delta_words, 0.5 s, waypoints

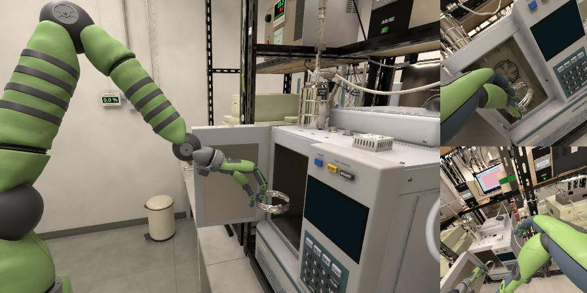R 22 -141 102, 3 63 77, 100 -4 0, 118, tips 15 -28 141, 23 110 144, 6 110 144. L 98 303 542, 40 92 4, -91 40 -9, 6, tips 15 -29 147, 23 -49 144, 6 -50 144. Camera 1363, 0 25 97, 100 1 0

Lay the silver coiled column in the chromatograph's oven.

R right 0 tipaway 0 L right 25 down 63 away 8 cw 1 tipright 1 close 6t504475498i497515493m499509496
